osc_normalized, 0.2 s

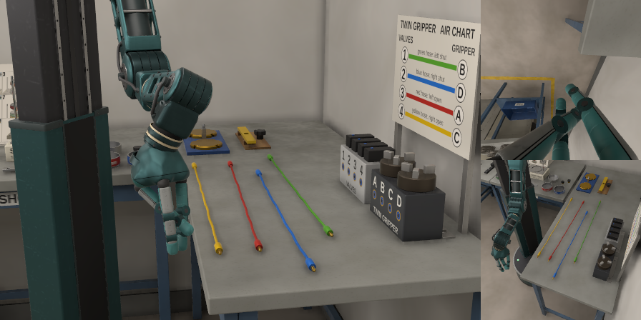R 394 -345 127, 24 -17 -95, 96 16 21, 31, tips 0 35 135, 16 9 162, -15 9 161. Base. Camera 909 -1158 526, -41 87 -27, 90 43 -1

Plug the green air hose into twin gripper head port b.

[0.192, 0.220, -0.042, -0.055, -0.128, 0.061, 0.58, 0.000, 0.000, 0.000, 0.000, 0.000, 0.000, 0.000, 0.000, 0.000, 0.000, 0.000, 0.000]
